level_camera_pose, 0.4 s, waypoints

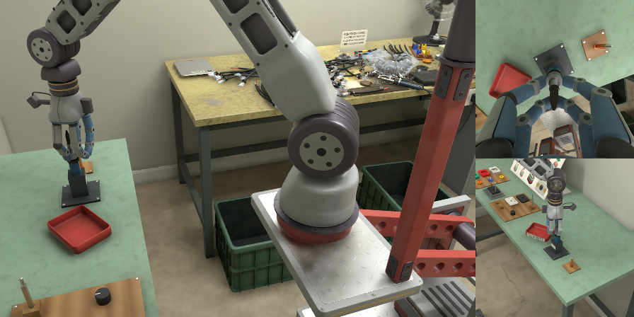R -370 487 828, 0 100 0, 10 0 100, 20, tips 19 -18 146, 18 18 146, -18 5 145, -18 -6 145. Camera 613, 0 52 85, 100 0 0
R407622457500600500510500600020t500500500i500500500m500500500r500500500

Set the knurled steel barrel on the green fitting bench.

R406622461500600500426500568005t500515493i500479491m500479489r500520489
